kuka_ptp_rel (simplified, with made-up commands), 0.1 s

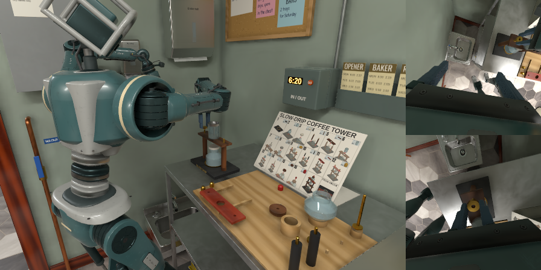R joints 85 6 -82 57 -98 93 -15, 569 -24 201, 1 1 -100, 91 -42 1, 27. L joints 136 46 -130 97 -60 66 -164, 511 226 348, 24 -19 -95, -40 -91 8, 110. Torso joints 441. Base. Camera -385 -722 566, 76 56 -33, 59 -81 -2

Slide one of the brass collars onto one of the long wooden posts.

R: PTP_REL {A1 -0.19, A2 -0.03, A3 -0.09, A4 -0.09, A5 -0.10, A6 -0.21, A7 -0.06}
R: GRIP(15.8)
